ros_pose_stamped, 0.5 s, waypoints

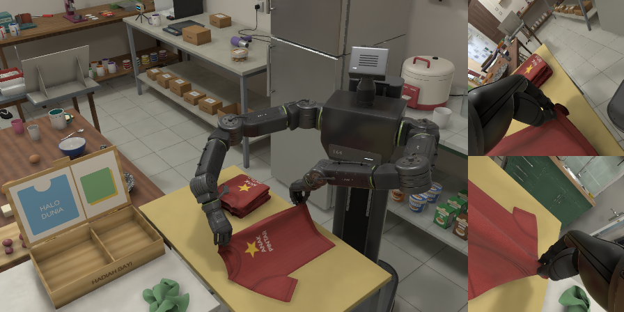R 618 -280 110, 0 0 -100, 50 87 0, 0, tips 11 31 105, 18 42 105, 3 43 106, -10 34 100, -23 40 92. L 307 -135 110, 0 0 -100, 34 94 0, 1, tips 13 -29 105, 18 -43 106, 7 -43 106, -11 -39 103, -23 -40 92. Base. Camera 1569 319 1138, -74 -42 -53, -48 88 -4
right_pose: {position: {x: 0.6175, y: -0.2796, z: 0.1104}, orientation: {x: -0.259, y: -0.966, z: -0.002, w: 0.001}}
right_gripper: {position: 0.0000}
right_thumb: {thumb_x: 0.0112, thumb_y: 0.0311, thumb_z: 0.1051}
right_index: {index_x: 0.0177, index_y: 0.0422, index_z: 0.1055}
right_middle: {middle_x: 0.0027, middle_y: 0.0428, middle_z: 0.1061}
right_ring: {ring_x: -0.0096, ring_y: 0.0342, ring_z: 0.0998}
right_little: {little_x: -0.0228, little_y: 0.0396, little_z: 0.0920}
left_pose: {position: {x: 0.3071, y: -0.1350, z: 0.1103}, orientation: {x: -0.171, y: -0.985, z: -0.001, w: 0.002}}
left_gripper: {position: 0.0013}
left_thumb: {thumb_x: 0.0134, thumb_y: -0.0290, thumb_z: 0.1050}
left_index: {index_x: 0.0178, index_y: -0.0428, index_z: 0.1057}
left_middle: {middle_x: 0.0072, middle_y: -0.0428, middle_z: 0.1056}
left_ring: {ring_x: -0.0110, ring_y: -0.0388, ring_z: 0.1027}
left_little: {little_x: -0.0229, little_y: -0.0398, little_z: 0.0918}
base: {forward: 0.0000, left: 0.0000, turn_left: 0.000}

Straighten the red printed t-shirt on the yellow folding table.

right_pose: {position: {x: 0.6204, y: -0.2735, z: 0.2693}, orientation: {x: -0.258, y: -0.966, z: -0.002, w: 0.001}}
right_thumb: {thumb_x: 0.0176, thumb_y: 0.0696, thumb_z: 0.0824}
right_index: {index_x: 0.0154, index_y: 0.0209, index_z: 0.0940}
right_middle: {middle_x: 0.0043, middle_y: 0.0318, middle_z: 0.0999}
right_ring: {ring_x: -0.0095, ring_y: 0.0340, ring_z: 0.0997}
right_little: {little_x: -0.0227, little_y: 0.0401, little_z: 0.0920}
left_pose: {position: {x: 0.3096, y: -0.1291, z: 0.2695}, orientation: {x: -0.171, y: -0.985, z: -0.001, w: 0.002}}
left_gripper: {position: 0.0000}
left_thumb: {thumb_x: 0.0184, thumb_y: -0.0669, thumb_z: 0.0834}
left_index: {index_x: 0.0159, index_y: -0.0220, index_z: 0.0954}
left_middle: {middle_x: 0.0040, middle_y: -0.0321, middle_z: 0.0997}
left_ring: {ring_x: -0.0107, ring_y: -0.0379, ring_z: 0.1023}
left_little: {little_x: -0.0227, little_y: -0.0401, little_z: 0.0918}
base: {forward: -0.0001, left: 0.0001, turn_left: 0.000}
